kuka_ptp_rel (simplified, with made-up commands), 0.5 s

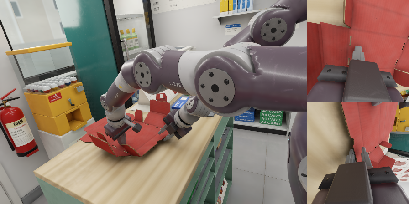R joints -25 25 89 32 -121 19 49, 563 -26 28, 72 2 -69, 69 3 72, 23. L joints -6 89 -12 46 12 40 -1, 688 97 18, 28 -16 -95, 0 -99 17, 0. Torso joints 782. Base. Camera 117 446 432, 67 -65 -37, -73 -67 -14

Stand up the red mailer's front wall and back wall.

R: PTP_REL {A1 -0.41, A2 4.39, A3 3.60, A4 -7.18, A5 -10.41, A6 5.93, A7 10.10}
R: GRIP(10.6)
L: PTP_REL {A1 0.00, A2 0.26, A3 -0.03, A4 -0.31, A5 -0.02, A6 0.09, A7 0.03}
SET_torso({t1 0.9})
